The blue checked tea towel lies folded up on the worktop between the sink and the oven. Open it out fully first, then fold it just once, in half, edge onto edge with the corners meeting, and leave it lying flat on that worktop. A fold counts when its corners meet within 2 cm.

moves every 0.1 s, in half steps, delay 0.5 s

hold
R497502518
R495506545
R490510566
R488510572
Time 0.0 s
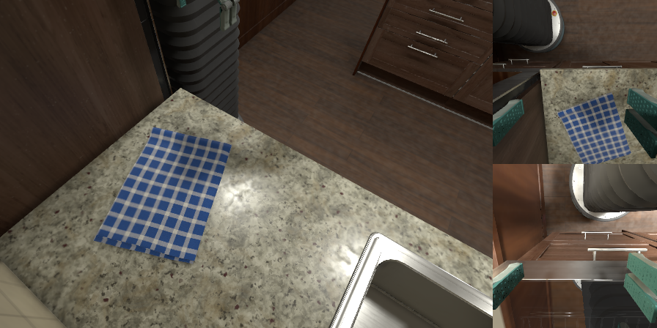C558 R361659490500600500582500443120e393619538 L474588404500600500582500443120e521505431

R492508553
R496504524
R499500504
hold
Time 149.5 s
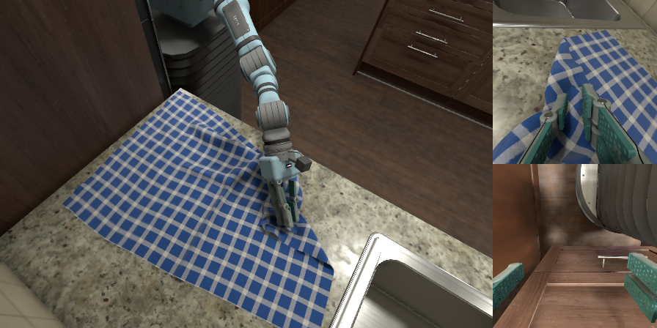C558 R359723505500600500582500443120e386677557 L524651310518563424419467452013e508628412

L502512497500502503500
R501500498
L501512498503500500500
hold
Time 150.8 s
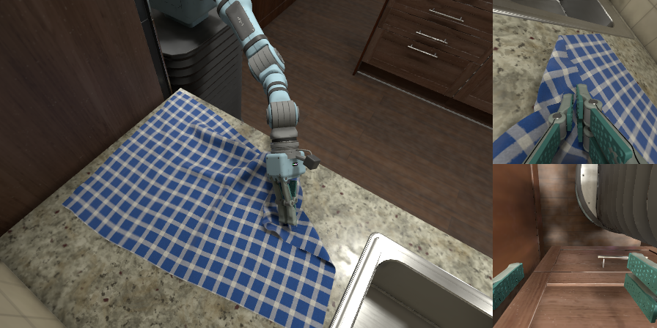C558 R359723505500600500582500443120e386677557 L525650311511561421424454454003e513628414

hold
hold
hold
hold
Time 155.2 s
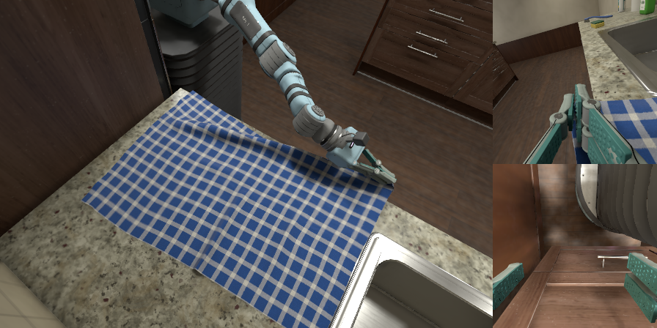C558 R359722505500600500582500443120e386677557 L584644334582531453445524420001e521628419

L502508504
L504516508500500500533
L504516508
L505508506
L504498505
L502492504
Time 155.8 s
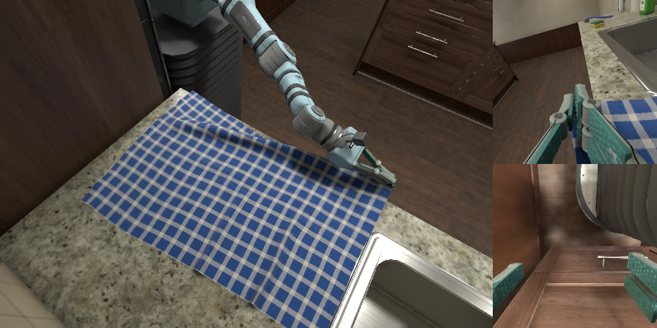C558 R359723505500600500582500443120e386677557 L584644334582531453445524420001e522628420

hold
hold
hold
hold
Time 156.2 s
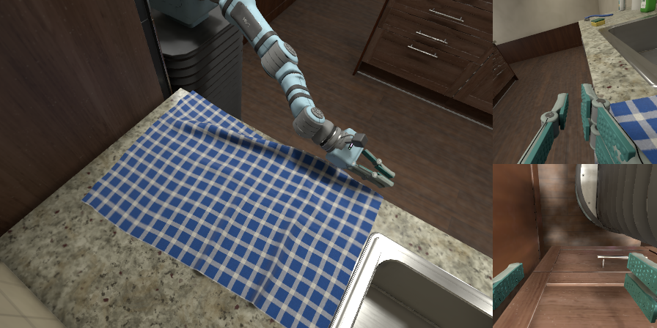C558 R359722505500600500582500443120e386677557 L585647335582531453445524420033e524629421

hold
hold
hold
L477462498505498513500
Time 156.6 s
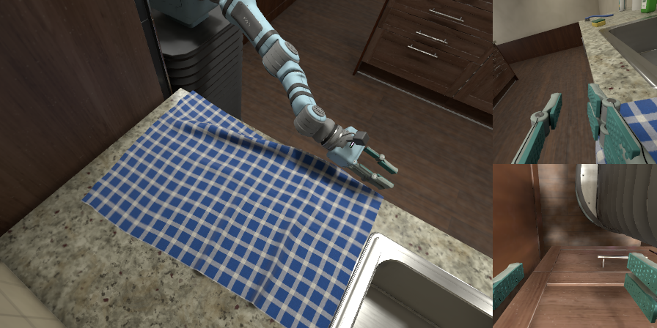C558 R359723505500600500582500443120e386677557 L585646336582531453445524420034e524629422

L455428495511498530474
L440426492511502537500
L434444490505504538500
L429466487501506537500
L430482485498508538500
L431492484495510538500
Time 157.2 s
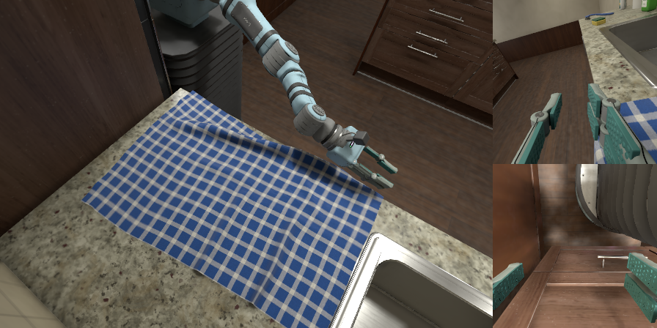C558 R359722505500600500582500443120e387677557 L582641335581538454444522420034e523625419

L430494485494510537500
L423492485494510537500
L417492483494510537500
L406492481494506533500
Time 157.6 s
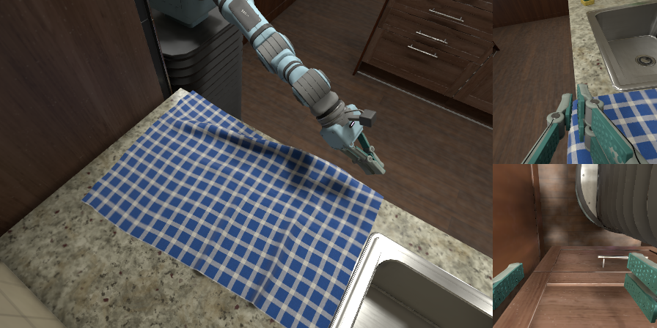C558 R359723505500600500582500443120e387677557 L568631333565560453437509423006e517618414

L396492478498504528500
L390492477501502523500
L390492477505500521500
L390492477504502525500
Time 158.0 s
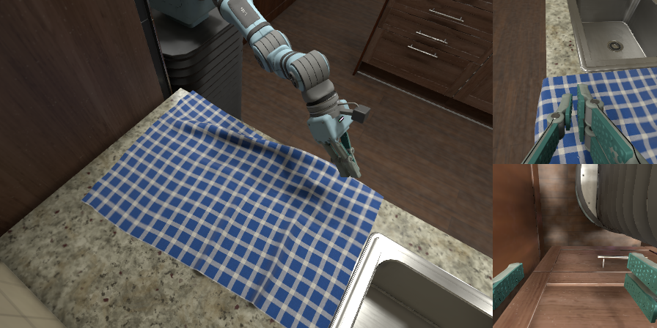C558 R359722505500600500582500443120e386677557 L552629330544572447432488427006e515615412

L394494480501504530500
L407496484496506534500
L420500486494508537500
L425502485493508539500
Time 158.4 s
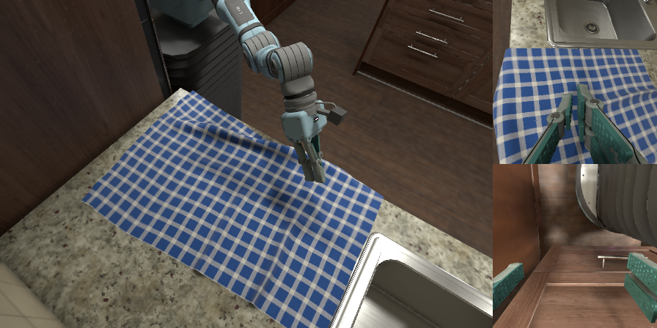C558 R359722505500600500582500443120e387677557 L531628325529579445434475429006e503612407

L427504486493508539500
L428506488491508540500
L429508490488510538500
L420510488486508537500
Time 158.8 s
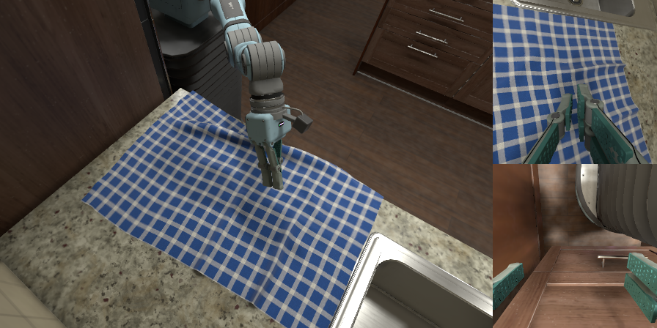C558 R359723505500600500582500443120e386677557 L507627321507583444440459431006e496608405

L412512487484506533500
L400516486482504529500
L394520487484502523500
L392522488487500518500
